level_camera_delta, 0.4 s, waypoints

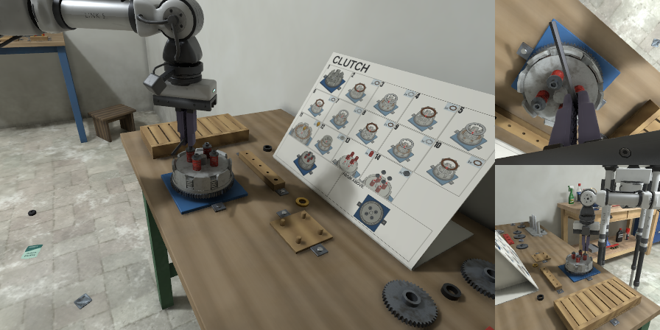R -109 273 558, 0 100 0, -98 0 18, 4. Base. Camera 392, 3 51 86, 100 -5 0

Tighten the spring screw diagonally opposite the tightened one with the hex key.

R500500500500497500496 B500500500
